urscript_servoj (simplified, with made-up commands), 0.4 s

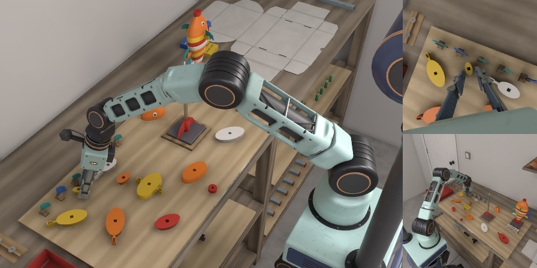R joints -24 49 -12 79 26 36 -37, 668 227 40, 26 20 -94, 59 -81 0, 31. Torso joints 353. Base. Camera -76 821 1121, 37 -61 -70, -85 -52 0
servoj([-0.4256, 0.8536, -0.2052, 1.3864, 0.4467, 0.6343, -0.6426])
rq_move(197)
set_torso([0.353])
set_base([0.000, 0.000, 0.0000])

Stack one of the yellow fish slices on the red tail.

rq_move(230)
set_base([0.000, 0.000, -0.0001])
